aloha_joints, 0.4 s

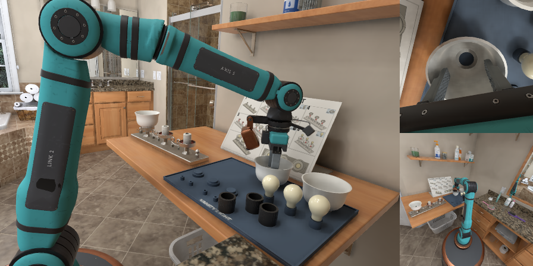R joints 2 7 102 0 71 -155, 714 -17 865, 0 0 -100, -44 -90 0, 63. Base. Camera 299 -630 1156, 26 93 -26, 96 -26 5
[0.026, 0.121, 1.776, 0.003, 1.244, -2.710, 0.58, 0.000, 0.000, 0.000]

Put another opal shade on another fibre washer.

[0.026, 0.122, 1.776, 0.003, 1.244, -2.710, 0.70, 0.000, 0.000, 0.000]
